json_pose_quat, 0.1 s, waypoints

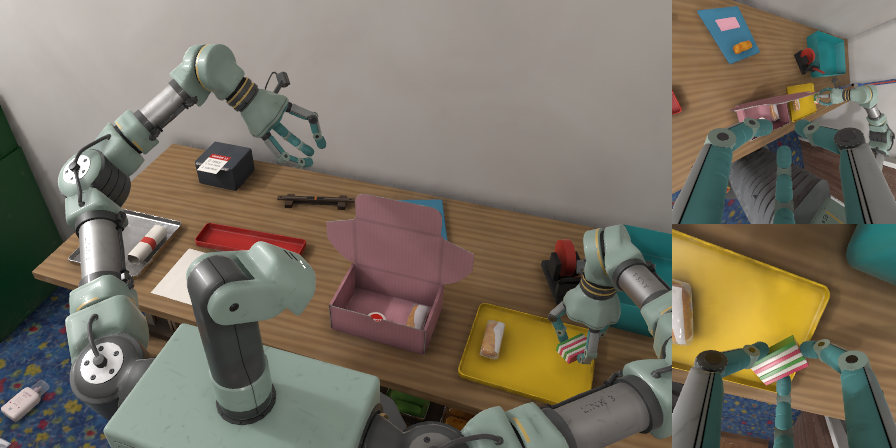R 535 -386 66, 1 1 -100, -25 -97 -2, 41, tips 0 -28 146, 25 14 146, -25 14 146. L 584 155 366, 18 -67 -72, 31 -65 69, 30, tips 0 23 147, 20 -12 147, -20 -11 146. Base. Camera -327 -280 1017, 71 31 -64, 36 -93 -5
{"right": {"position": [0.535, -0.386, 0.066], "rotation": [0.007, -0.992, 0.124, -0.004], "gripper": 0.041, "thumb": [0.000, -0.028, 0.146], "index": [0.025, 0.014, 0.146], "middle": [-0.025, 0.014, 0.146]}, "left": {"position": [0.584, 0.155, 0.366], "rotation": [0.376, 0.909, 0.180, 0.024], "gripper": 0.030, "thumb": [0.000, 0.023, 0.147], "index": [0.020, -0.012, 0.147], "middle": [-0.020, -0.011, 0.146]}, "base": [0.000, 0.000, 0.000]}

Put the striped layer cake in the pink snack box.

{"right": {"position": [0.534, -0.376, 0.094], "rotation": [0.016, -0.975, 0.222, -0.003], "gripper": 0.026, "thumb": [0.000, -0.025, 0.145], "index": [0.019, 0.011, 0.144], "middle": [-0.019, 0.012, 0.144]}, "left": {"position": [0.584, 0.156, 0.366], "rotation": [0.374, 0.910, 0.179, 0.023], "thumb": [0.000, 0.024, 0.146], "index": [0.020, -0.011, 0.146]}, "base": [0.000, -0.001, 0.000]}
